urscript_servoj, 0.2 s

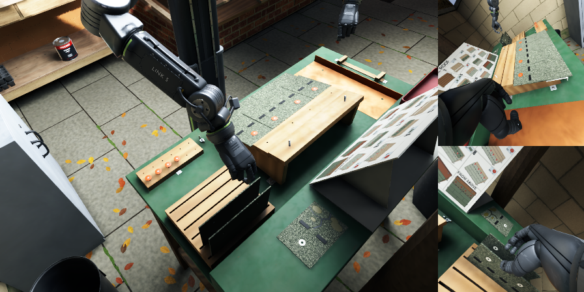R joints 87 59 -120 79 69 -26 39, 592 -387 1034, -1 0 -100, 100 1 -1, 20, tips 13 23 105, 20 56 105, 5 56 105, -9 34 55, -18 33 50. L joints 38 82 -71 113 99 -32 -46, 388 302 1020, 0 0 -100, -51 86 0, 7, tips 15 -25 91, 15 -54 92, 5 -37 62, -8 -33 55, -18 -32 50. Torso joints 926. Base. Camera 899 -661 1625, -53 37 -76, 64 76 -8
servoj([1.5242, 1.0225, -2.0859, 1.3871, 1.2020, -0.4521, 0.6874]) # right
rq_move(192) # right
set_thumb([0.013, 0.023, 0.105]) # right
set_index([0.020, 0.056, 0.105]) # right
set_middle([0.005, 0.056, 0.105]) # right
set_ring([-0.009, 0.034, 0.055]) # right
set_little([-0.018, 0.033, 0.050]) # right
servoj([0.6613, 1.4377, -1.2312, 1.9641, 1.7331, -0.5632, -0.8051]) # left
rq_move(232) # left
set_thumb([0.015, -0.025, 0.091]) # left
set_index([0.015, -0.054, 0.092]) # left
set_middle([0.005, -0.037, 0.062]) # left
set_ring([-0.008, -0.033, 0.055]) # left
set_little([-0.018, -0.032, 0.050]) # left
set_torso([0.926])
set_base([0.000, 0.000, 0.0000])

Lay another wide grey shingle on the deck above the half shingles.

servoj([1.4508, 0.9974, -2.0729, 1.1794, 1.5276, -0.3613, 0.3219]) # right
set_thumb([0.012, 0.022, 0.104]) # right
set_middle([0.005, 0.055, 0.105]) # right
set_little([-0.018, 0.033, 0.049]) # right
set_middle([0.005, -0.036, 0.062]) # left
set_little([-0.017, -0.032, 0.050]) # left
set_base([0.000, 0.000, -0.0003])
